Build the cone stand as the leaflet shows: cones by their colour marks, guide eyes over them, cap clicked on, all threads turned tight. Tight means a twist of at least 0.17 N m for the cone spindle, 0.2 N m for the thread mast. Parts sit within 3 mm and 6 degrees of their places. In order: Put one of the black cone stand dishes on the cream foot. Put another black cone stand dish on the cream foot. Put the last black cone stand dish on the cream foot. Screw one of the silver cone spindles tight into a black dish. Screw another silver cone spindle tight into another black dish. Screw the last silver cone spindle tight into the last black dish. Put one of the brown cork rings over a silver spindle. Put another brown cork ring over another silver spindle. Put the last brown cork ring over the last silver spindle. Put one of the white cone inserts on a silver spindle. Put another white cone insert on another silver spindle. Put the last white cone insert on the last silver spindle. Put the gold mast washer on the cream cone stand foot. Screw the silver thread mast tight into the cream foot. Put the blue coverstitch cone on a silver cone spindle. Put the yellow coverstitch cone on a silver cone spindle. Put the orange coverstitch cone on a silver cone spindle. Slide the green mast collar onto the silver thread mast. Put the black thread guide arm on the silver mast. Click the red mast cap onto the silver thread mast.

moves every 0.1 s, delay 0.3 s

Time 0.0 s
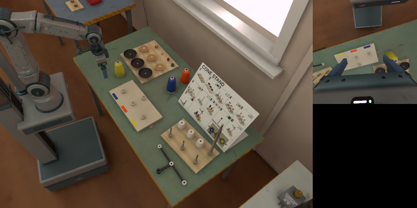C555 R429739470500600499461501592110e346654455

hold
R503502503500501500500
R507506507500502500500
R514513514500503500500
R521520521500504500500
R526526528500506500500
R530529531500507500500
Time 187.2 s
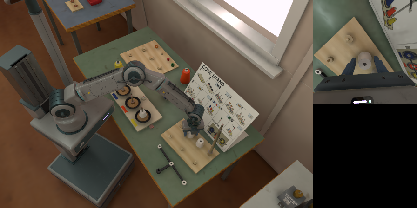C555 R549804407500600500599500513040e477700429

hold
R500493500
R499484501
R495476503
R489473507e488478511
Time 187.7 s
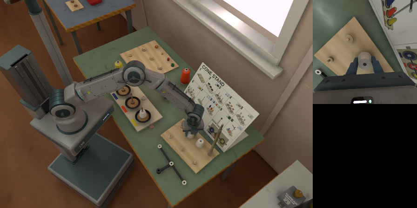C555 R549804407500600500599500513040e476700429

R476474515
R464477523
R458481527
R456484527
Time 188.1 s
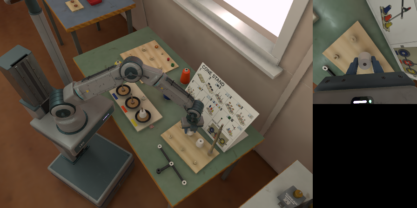C555 R545794409501600500599499512040e471690434

R456486527
R456487527
R455488528
R455488528e465476516
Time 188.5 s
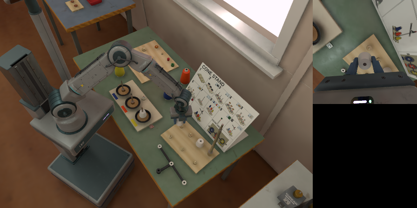C555 R528787420501600500599499512040e457674441

R455487528e464477514
R456488528499500501500
R456488527
R455488527
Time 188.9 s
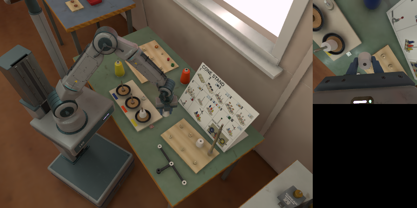C555 R509782432501600500599499512040e442663447

R455488528
R455489528
R456490527
R457492526500500501500
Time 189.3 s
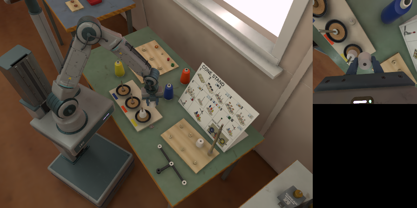C555 R492777442501600500599499512040e430656449

R462496523
R468500520
R478504514
R488506507
